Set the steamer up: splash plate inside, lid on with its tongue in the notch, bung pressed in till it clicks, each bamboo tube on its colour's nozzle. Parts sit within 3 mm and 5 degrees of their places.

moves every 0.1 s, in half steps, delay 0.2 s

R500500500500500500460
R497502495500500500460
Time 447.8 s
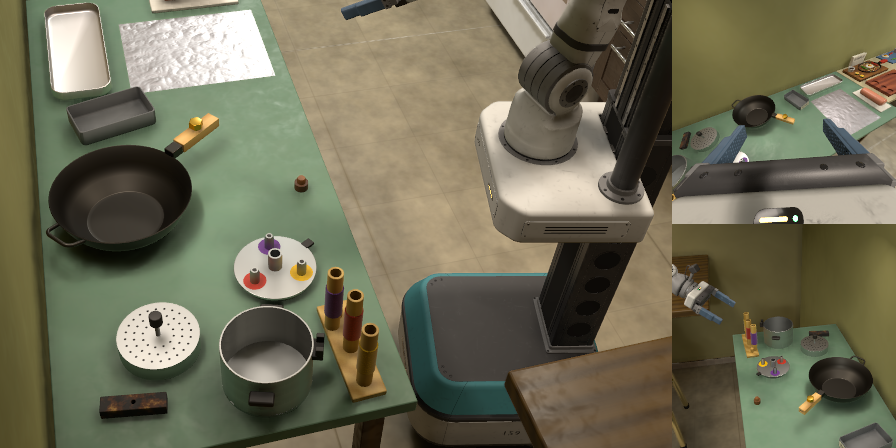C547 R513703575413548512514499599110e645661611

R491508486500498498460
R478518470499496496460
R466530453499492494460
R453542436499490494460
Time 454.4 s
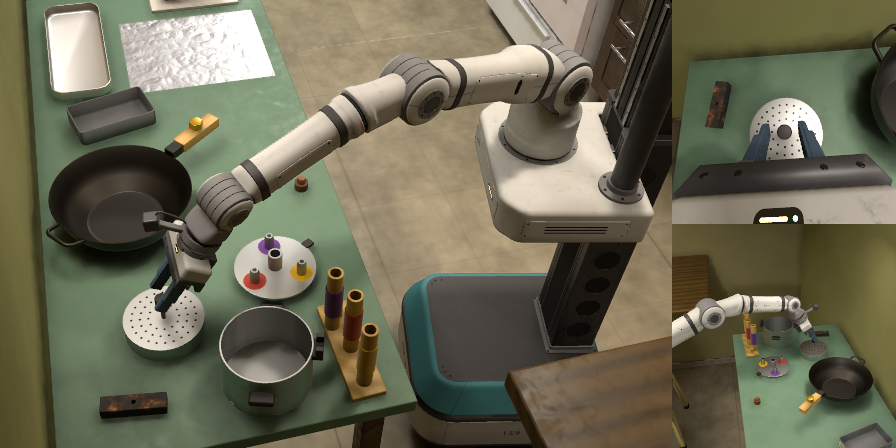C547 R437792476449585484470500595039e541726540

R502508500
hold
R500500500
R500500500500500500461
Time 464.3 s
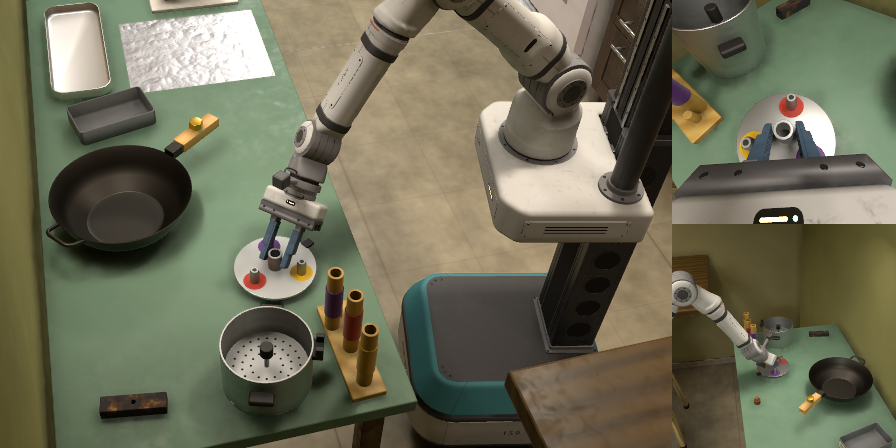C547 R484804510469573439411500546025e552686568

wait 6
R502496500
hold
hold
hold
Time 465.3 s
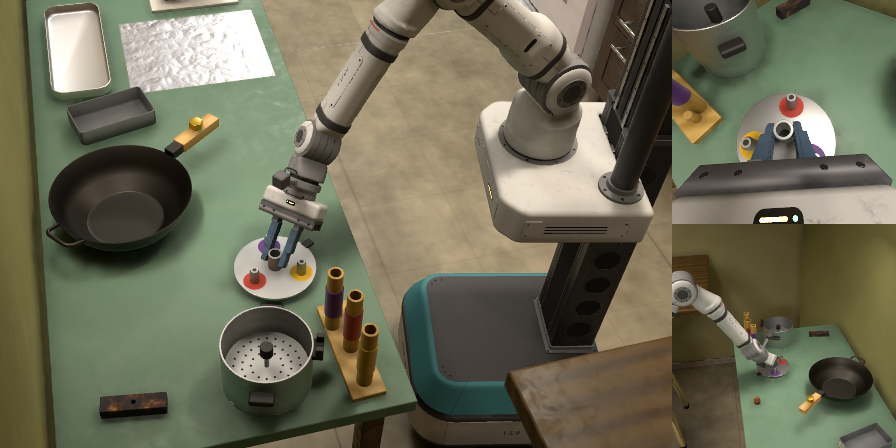C547 R484804510469573439411500546025e553686568

R500486502
R500472502
R500450500500500498500
R499428496500502498500
R495410487500504500500
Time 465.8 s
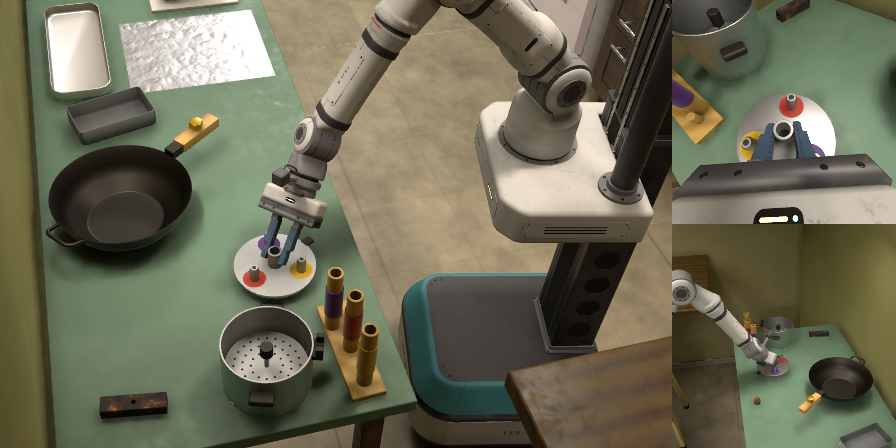C547 R484800510469573440411500546025e555683569

R491404477500508502500
R482412461498516510500
R473426447494526517500
R468446427496532518500
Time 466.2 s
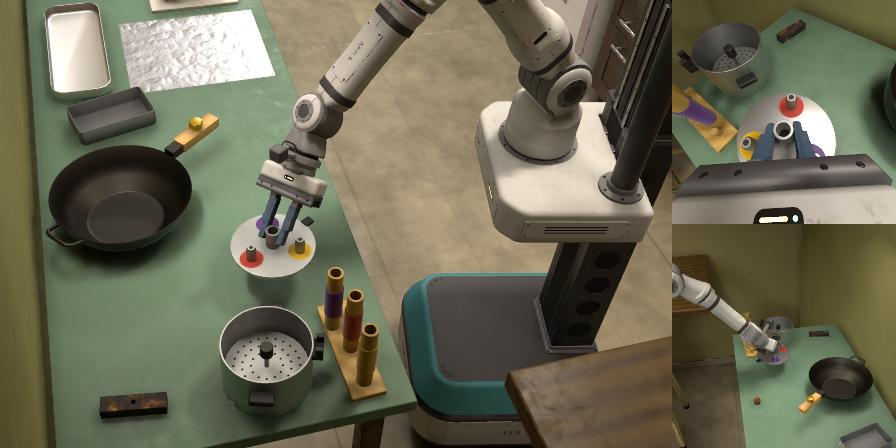C547 R482782506466574441413500550025e565675570

R465464414499538514500
R472478401498542510500
R484480394496546507500
R501480391495546505500
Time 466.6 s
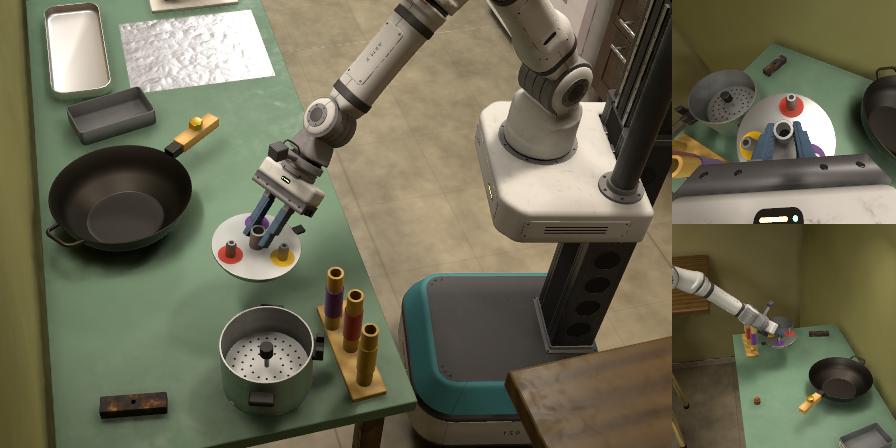C547 R475772490444567451429492570025e569677559

R517480393496546501500
R529486400497540493500
R537494412497534487500
R532506432496528483500
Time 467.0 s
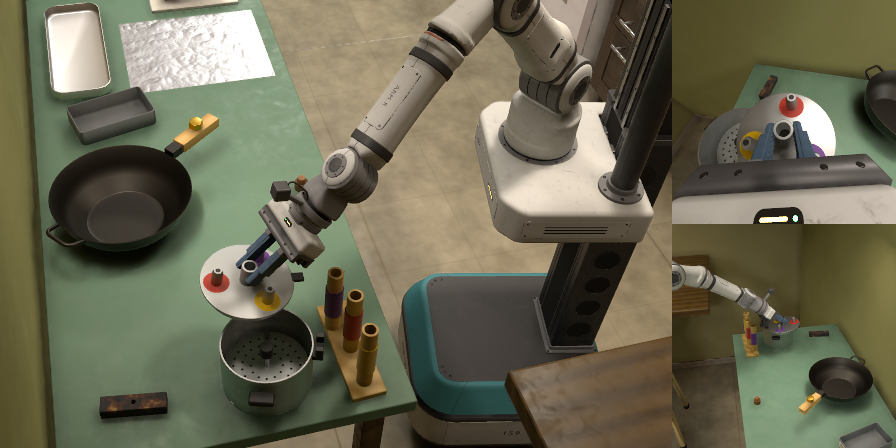C547 R476768467430565471457493590025e571685543

R524518448495520485500
R515530469496510491500
R508536483497504497500
R503530495
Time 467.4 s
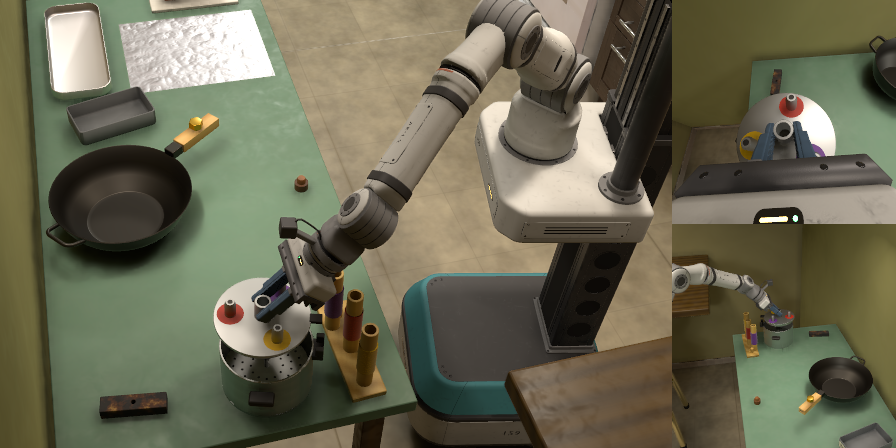C547 R482771453434573482473499596025e572694533

R502520500
R502508500
hold
hold
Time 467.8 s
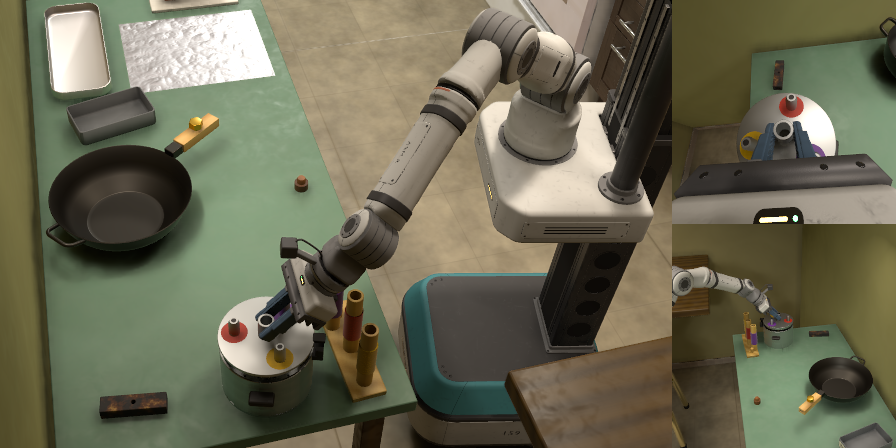C547 R483777452434573482474501597025e571696531

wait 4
R500500502
R500504502
R501508502
R501510502
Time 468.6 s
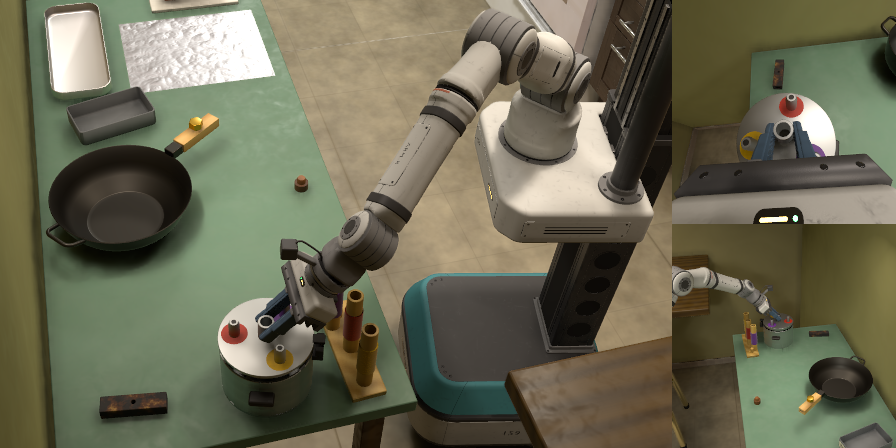C547 R482778452434573482474501597025e571696531

R502510500
R502508500
R502508500
R500508502500500500519
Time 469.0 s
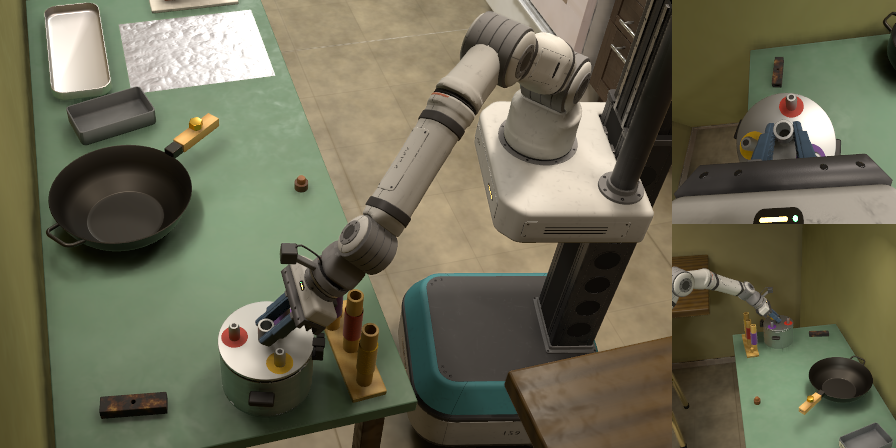C547 R483781452434573482474501597025e570697531

hold
hold
hold
hold
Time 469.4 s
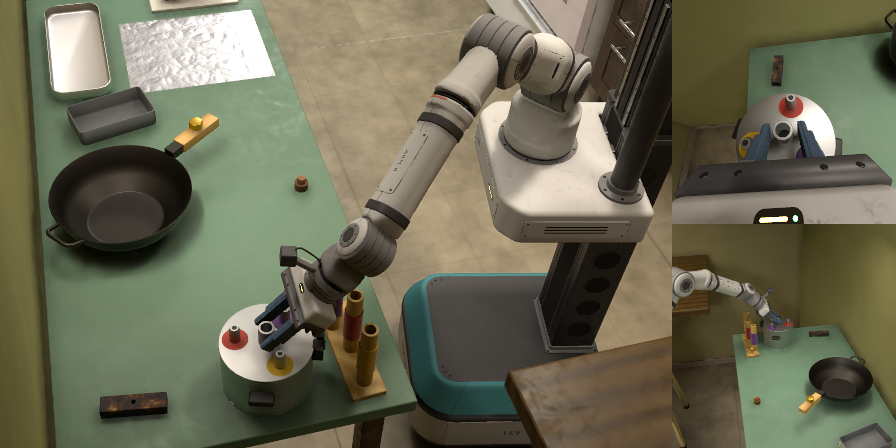C547 R482782452434573482474501597044e570698531

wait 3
R502488500
R502474500
R500456500
R501446504
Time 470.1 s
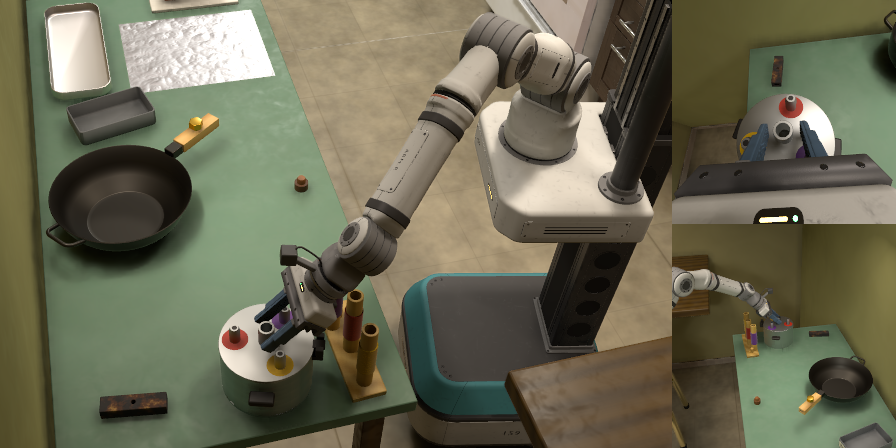C547 R483779452434573482474501597044e570696531

R501450523500504502500
R504460546500508502500
R507480576500514502500
R510494599500518502500
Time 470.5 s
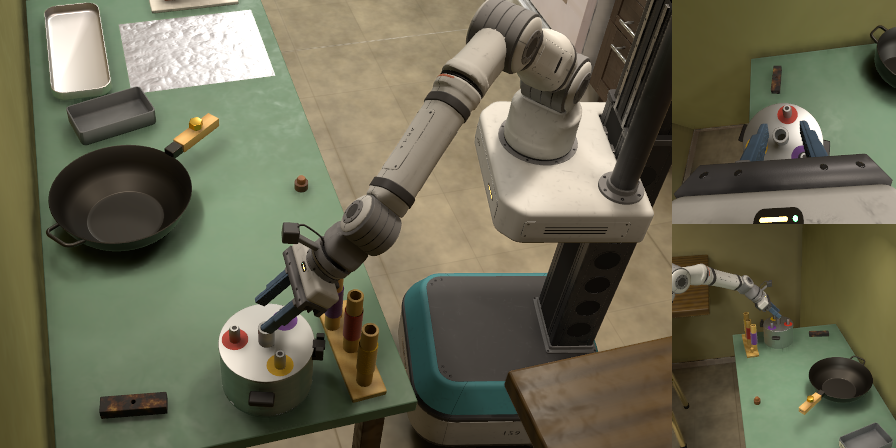C547 R483769457433572484477501597044e573690536

R513508614501520504500
R511518620501522504500
R511526620501524502500
R511528620500524502500
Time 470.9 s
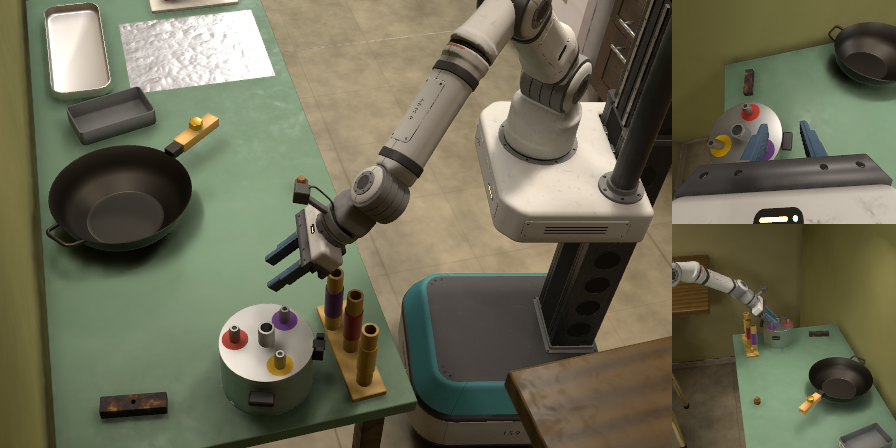C547 R485770480430571493491500600044e576680546

R511530620501522504500
R514534618501522504500
R512536618501522502500
R512536618501522502500
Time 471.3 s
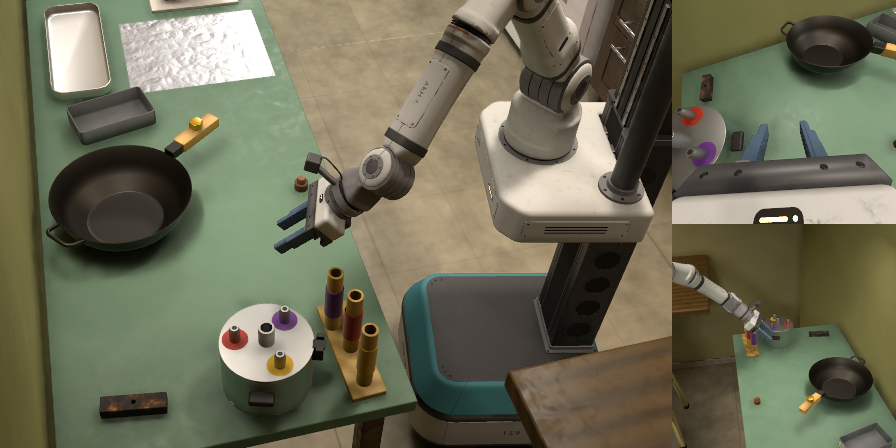C547 R488777506428569505507501600044e578675554

R512538618501522504500
R512538616501522504500
R512540616501522502500
R512540616501522502500
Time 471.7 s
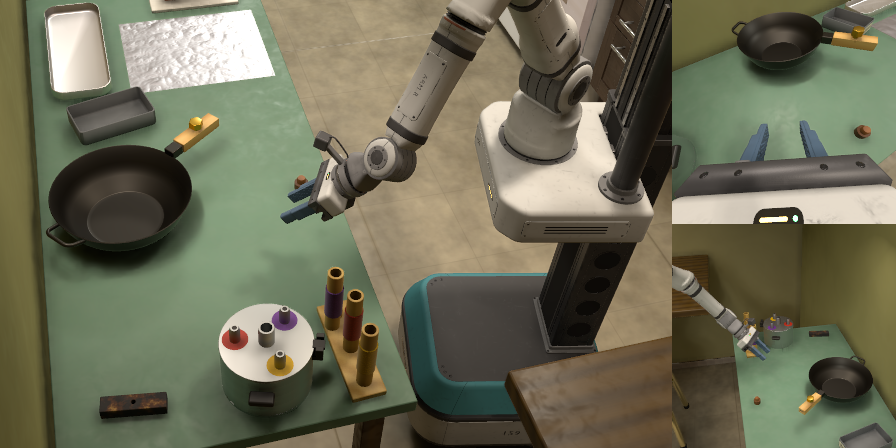C547 R490785531428567517523501597044e576673559

R513542614503522503500
R513540610503520503500
R511534595501518502500
R509528578501516502500
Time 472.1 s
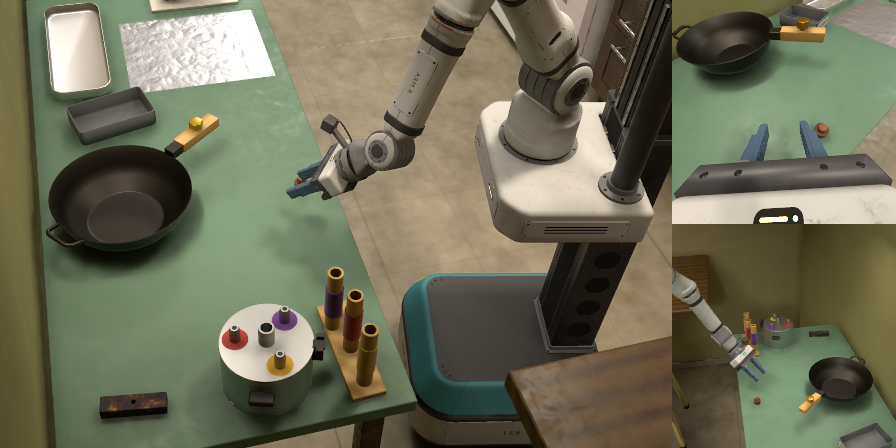C547 R493794555430565529538500593044e570674564

R506520553501510502500
R505512532500506500500
R503504515500504500500
hold
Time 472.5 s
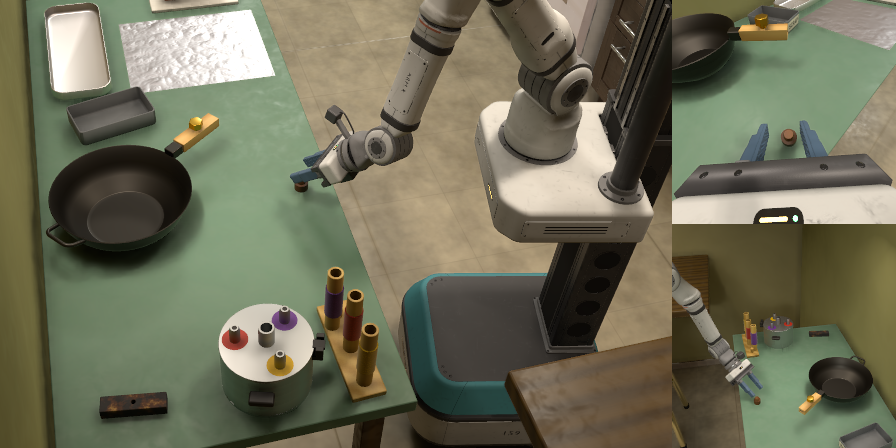C547 R494799568432564534545500589044e566676566

R500500500
hold
hold
R500510500
R499520498
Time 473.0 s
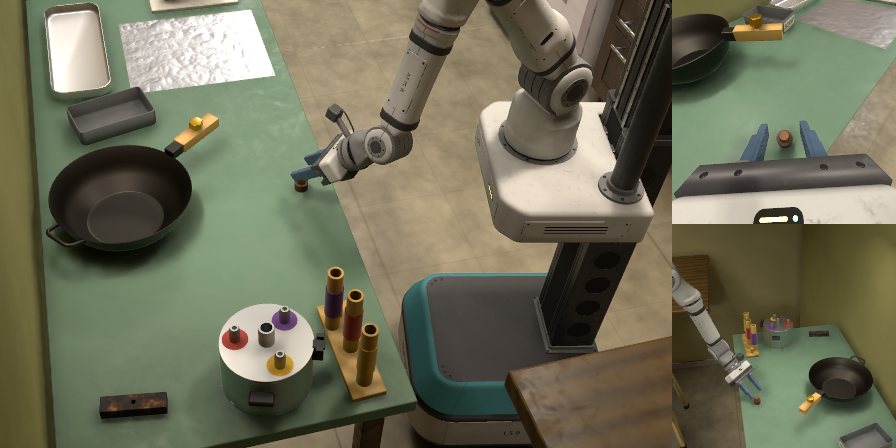C547 R494799568432564535546500589044e566676566

R499534498
R499542498
R500538500
R500524500
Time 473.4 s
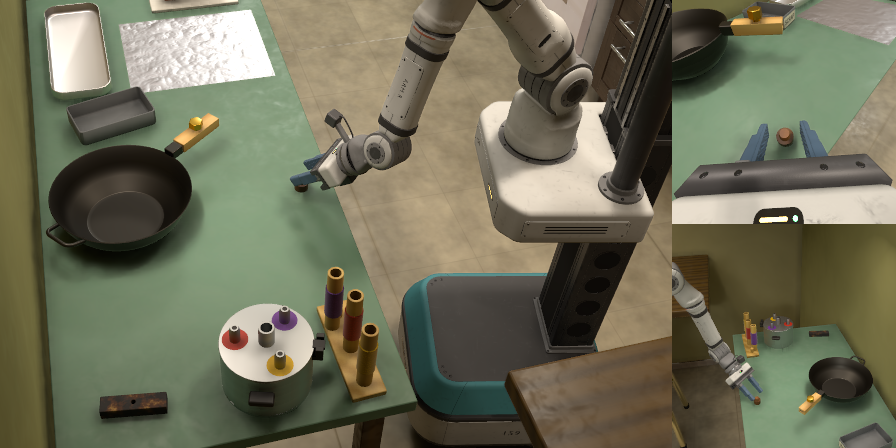C547 R494804568432564535546500589044e561681563

R500510500
hold
hold
R500500500500500500460
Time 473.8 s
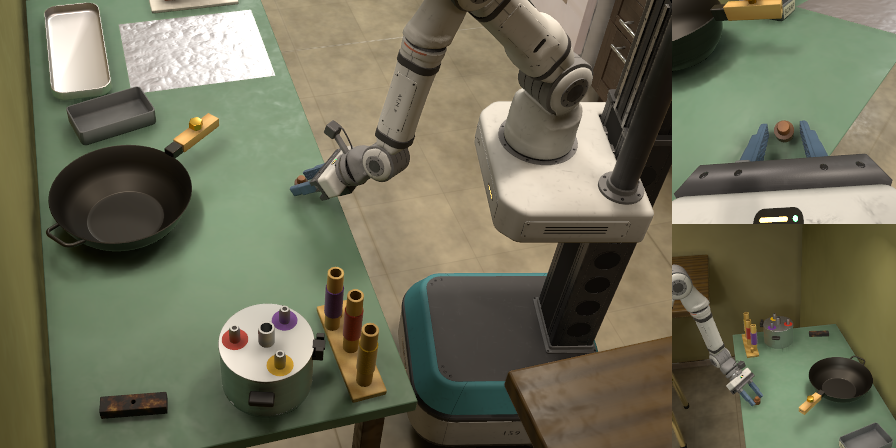C547 R494809568432564535546500589044e559683562

R500500500500500500460
R500500500500500500460
hold
R502498500500500500465
hold
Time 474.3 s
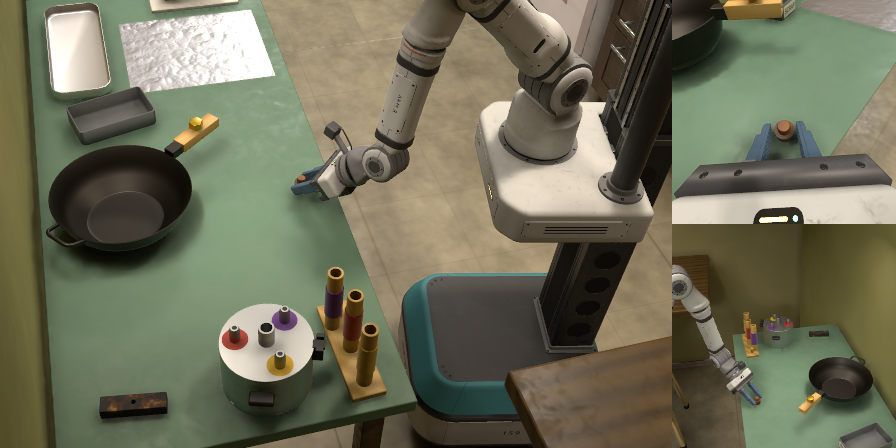C547 R494809568432564535546500589028e559683562

hold
hold
R500490500
R500482500499500498500
R501478494494500488500
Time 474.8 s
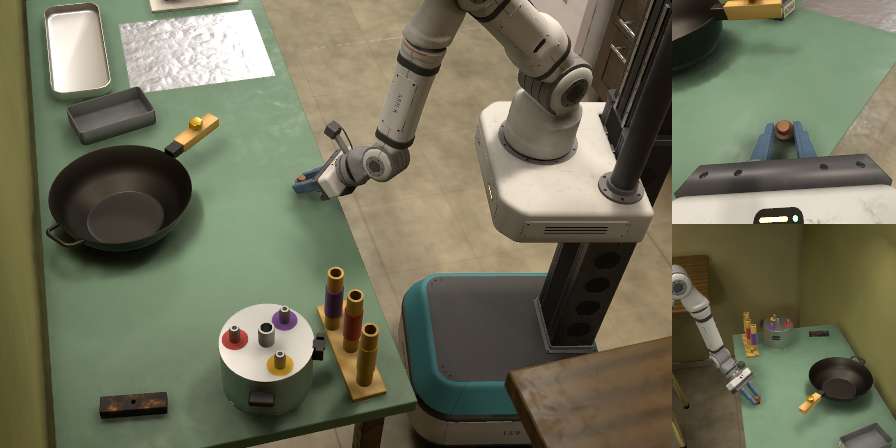C547 R494808568432564535546500589026e559682562

R501480488489500475500
R502484482483500465500
R503490478478500460500
R503494478478500462500
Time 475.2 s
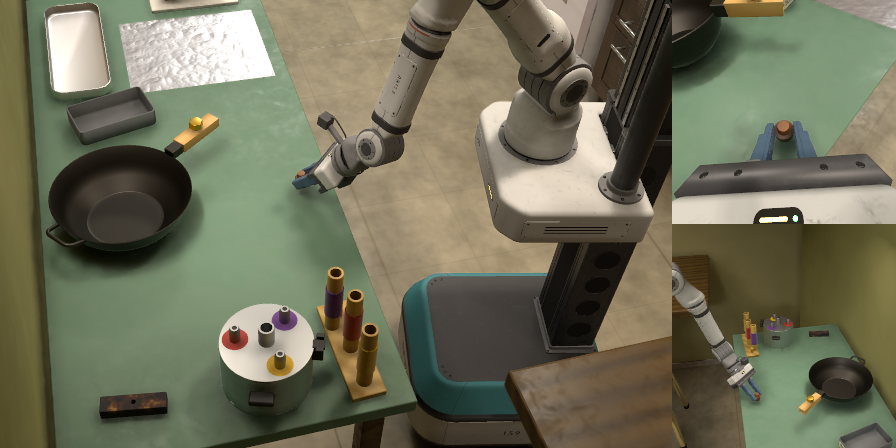C547 R494804566443577530546499589026e564676568

R501496480481500465500
R502498482483500467500
R503498480483500467500
R505500479482500463500
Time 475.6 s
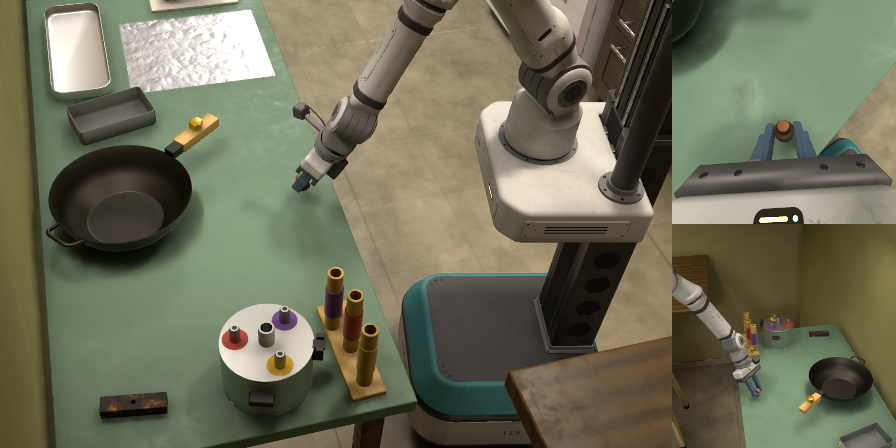C547 R494803561465592518546500589026e565674573

R505502477479500458500
R504502472474500453500
R505500468471500446500
R504500464468500443500
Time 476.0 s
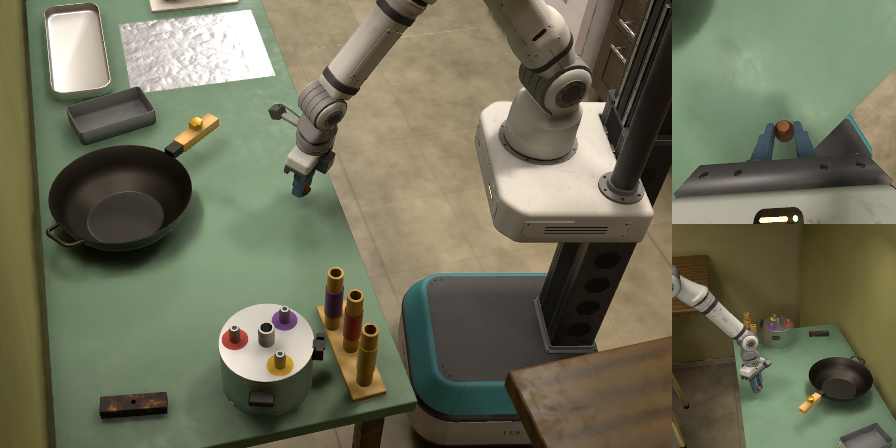C547 R495803557493600504546499589026e559678576

R505502462468500443500
R504504466470500444500
R503508470471500446500
R503514476477500458500
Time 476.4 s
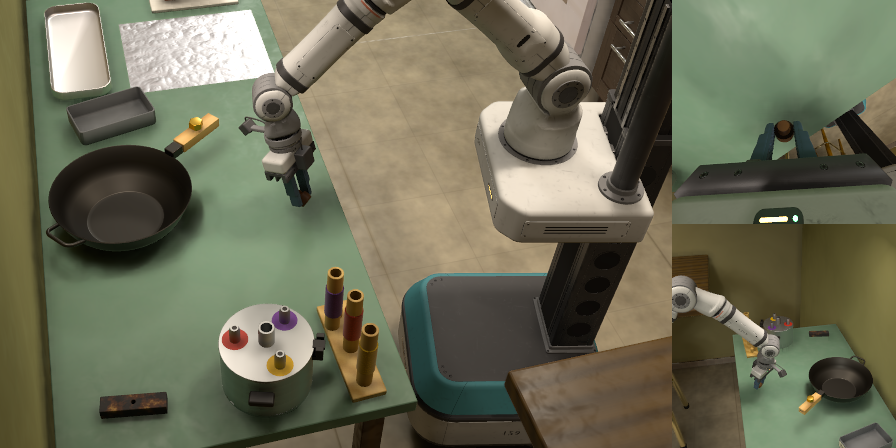C547 R495803549534592483546500589026e545690578

R504520484484500472500
R504520491491500484500
R500522498497500493520
R500516500
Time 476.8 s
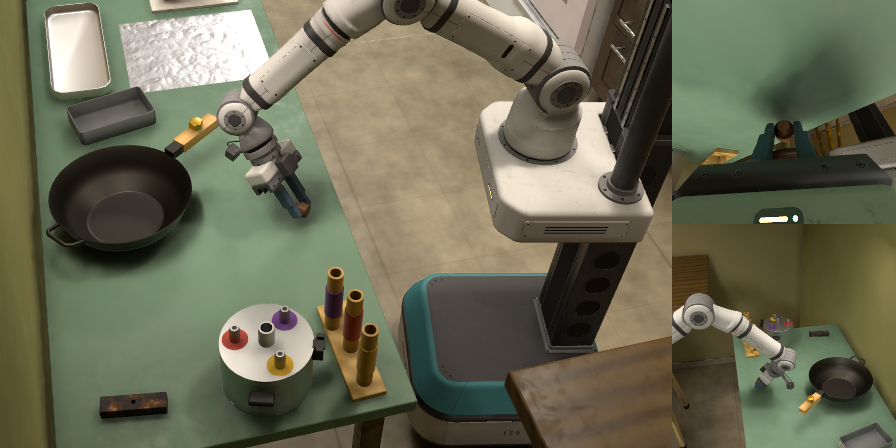C547 R496807545554579472546500589026e535703578

hold
hold
hold
hold
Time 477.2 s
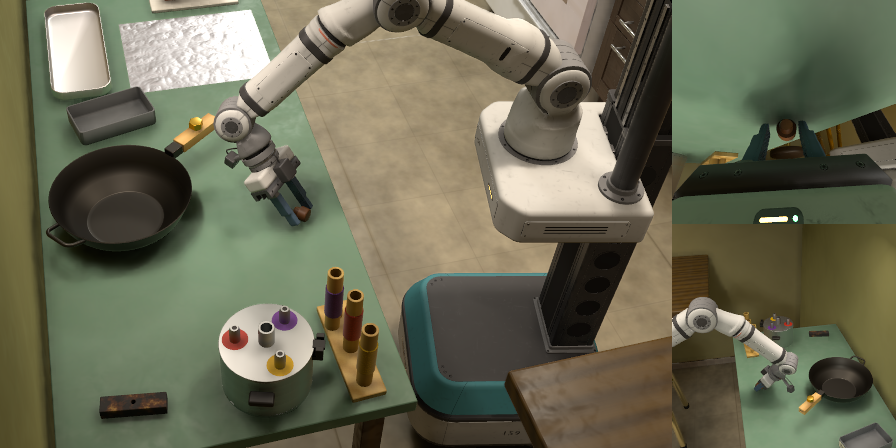C547 R496809545555579472546500589046e534704578

hold
hold
R500494500503500507500
R500490502507500514500
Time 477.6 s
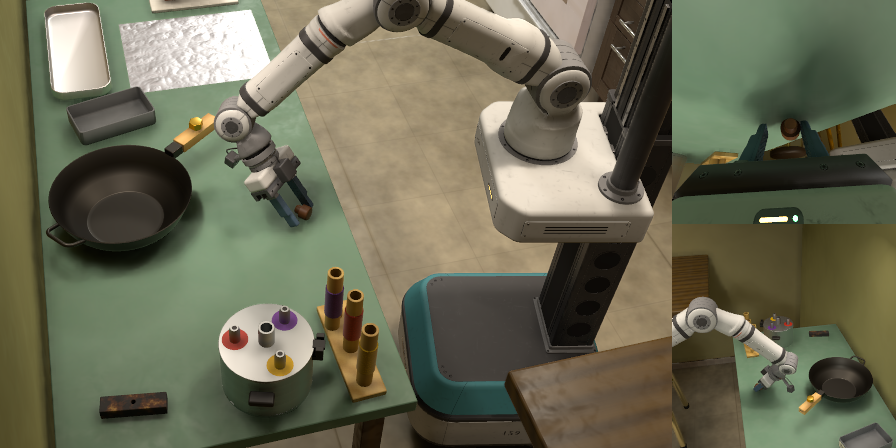C547 R496809545555579472546500589046e534704578

R501488502516500530500
R501492502525500545500
R504494501530500556500
R501498504535500563500
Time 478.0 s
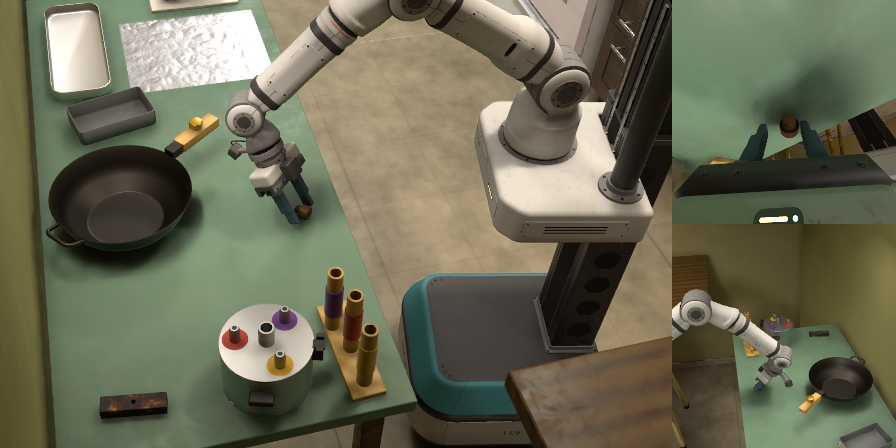C547 R496807546537591481546500589046e542694576

R501498506534500565500
R499498504533500561500
R500498502529500554500
R498498500524500547500
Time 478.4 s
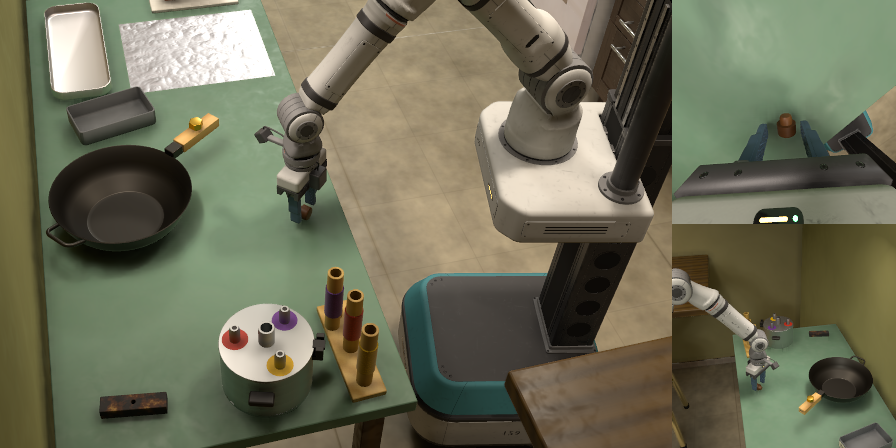C547 R496807547493600505547499588046e558680570

R498498501521502542500
R498500501520502539500
R499500504522500540500
R499500504525500543500
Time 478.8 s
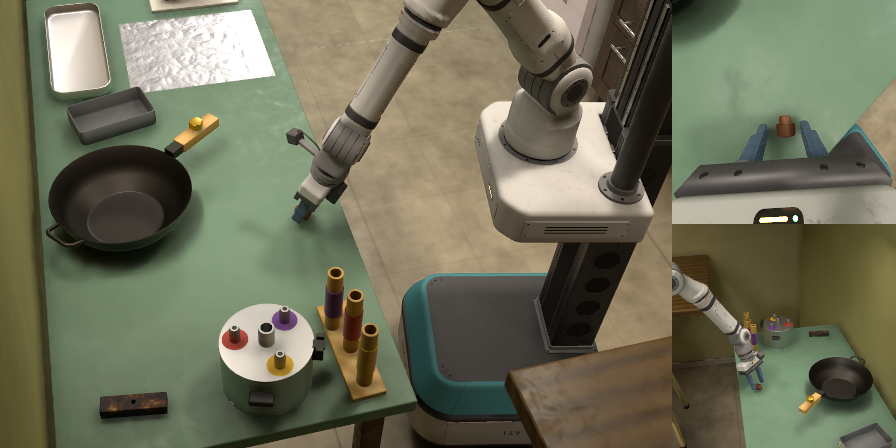C547 R496807547463591520547500588046e564678563

R498502501526500547500
R496504499525500551500
R496506499521500542500
R498508500512500527460
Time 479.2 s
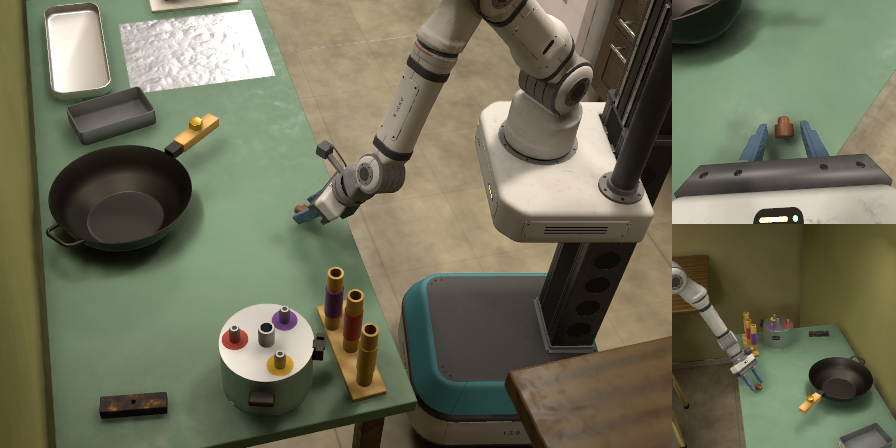C547 R496808547436569535547499588046e564684552

R500506500505500513460
R500502500503500505460
hold
R500500500500500500463
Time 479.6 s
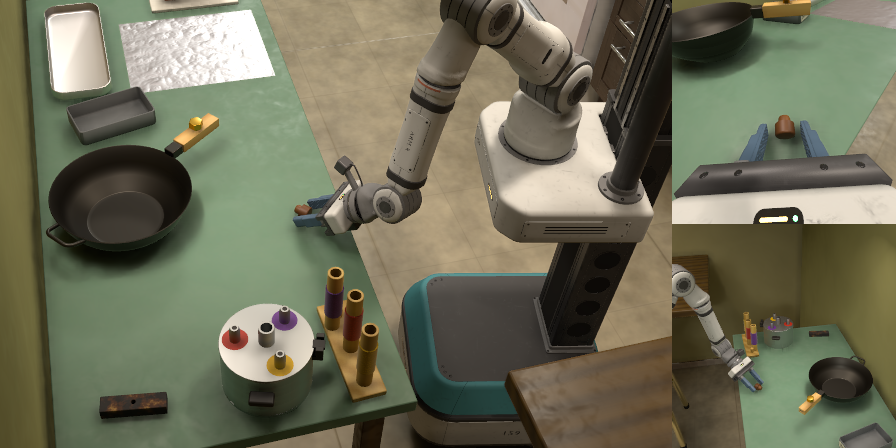C547 R496809547428557539547500588037e563689547

hold
hold
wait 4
R500490502
R500480498498502500500
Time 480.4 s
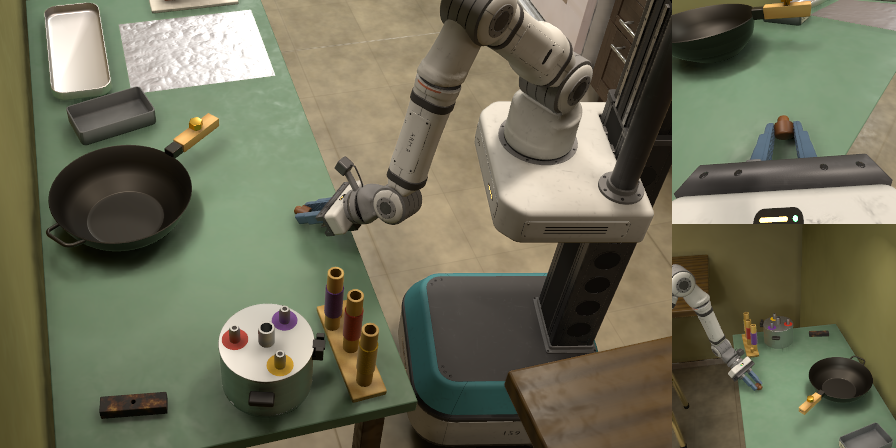C547 R496809547428557539547500588026e563689547

R499466485495504495500
R497460470493508486500
R493454449489516477500
R492450430484520472500
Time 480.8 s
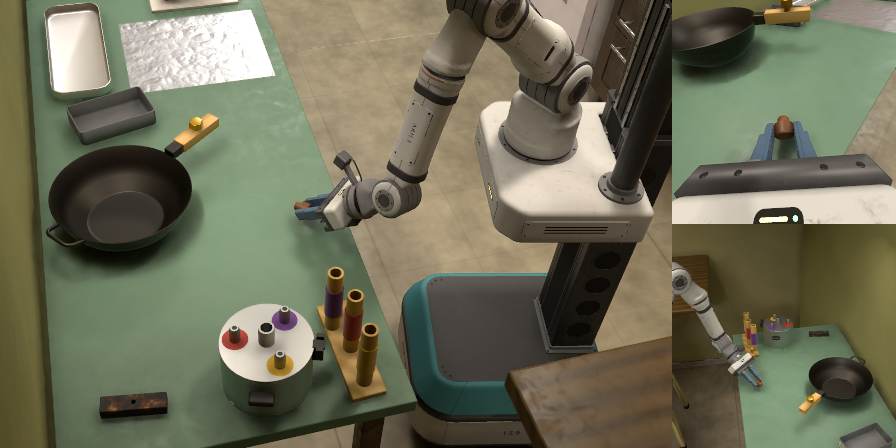C547 R496803544432562539550500587026e567684550

R489448413477524466500
R488450403470528462500
R488452394466528459500
R488452392464528461500
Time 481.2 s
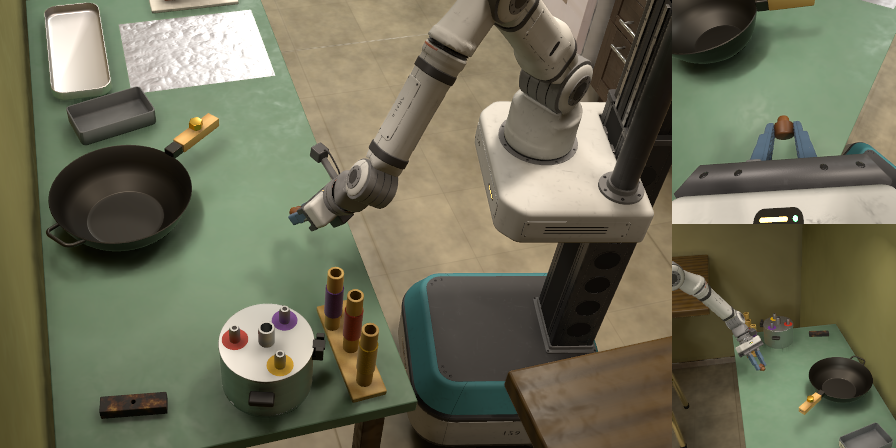C547 R493792527456581538564500576026e569681551

R490452391462530462500
R489454389459530464500
R487458388457530465500
R487458390456532469500
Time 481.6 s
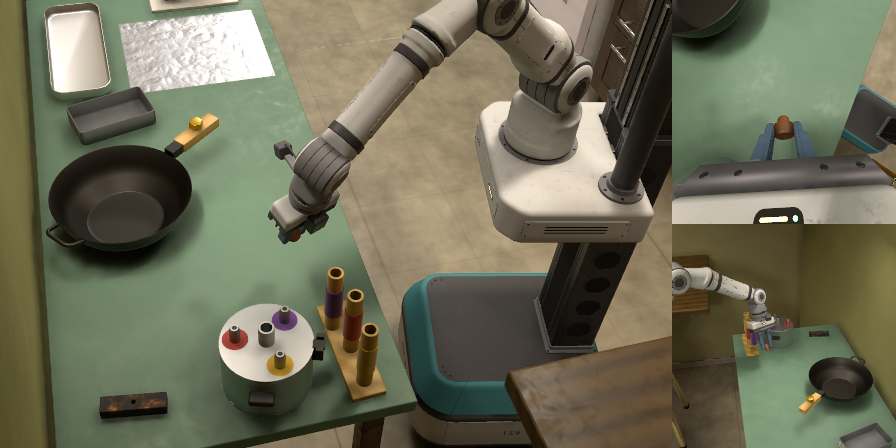C547 R491781503486597518579499561026e563687548

R487458390453532471500
R487460388453532475500
R487464390452532477500
R486468392452532478500
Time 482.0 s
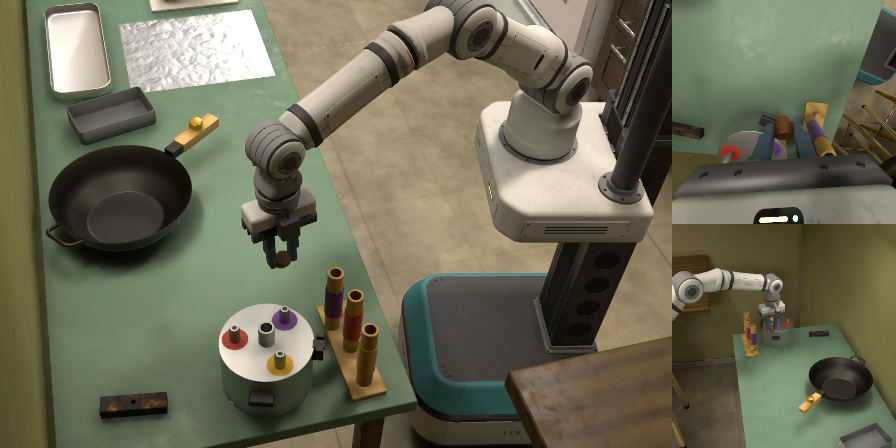C547 R488771479508599486590499543026e554698545

R488476403453530483500
R489486415460526487500
R492500439469520491500
R495514458479514495500
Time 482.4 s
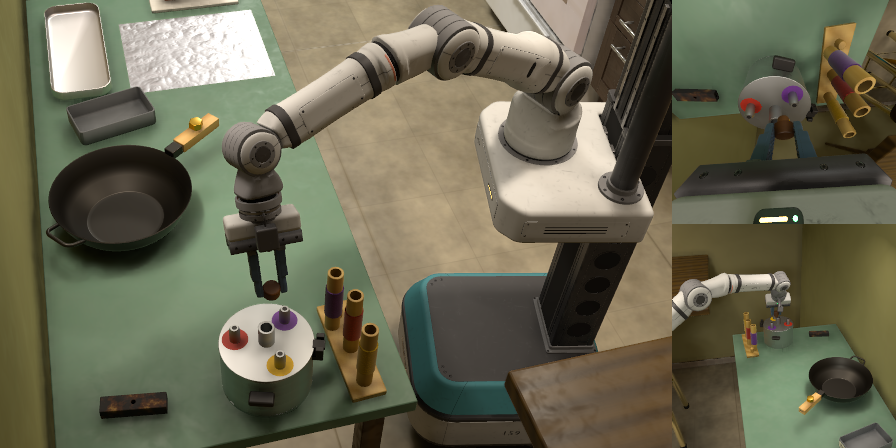C547 R485765458513587452597498524026e550705543

R497520479488508497500
R499518494
R500514500
hold
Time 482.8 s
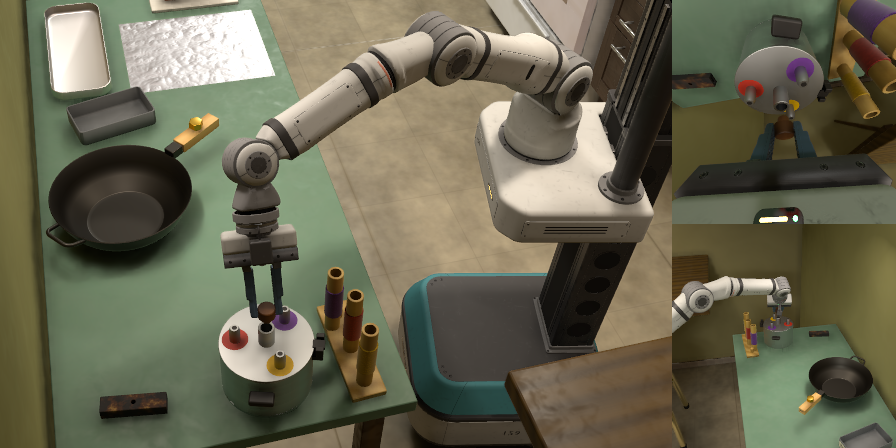C547 R484768452512581443598498518026e549706543

hold
hold
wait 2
R500506502
R500512502
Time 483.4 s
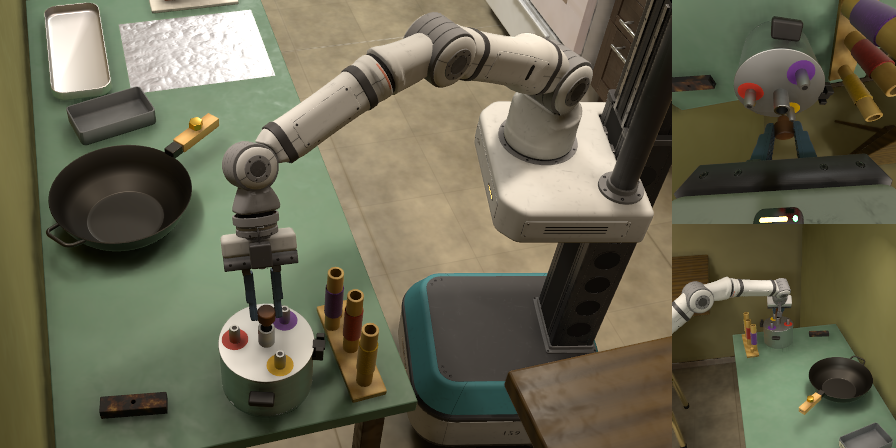C547 R484769452512581443598498518026e549707543

R500516502
R500516500
R500516500502500500500
R500516500
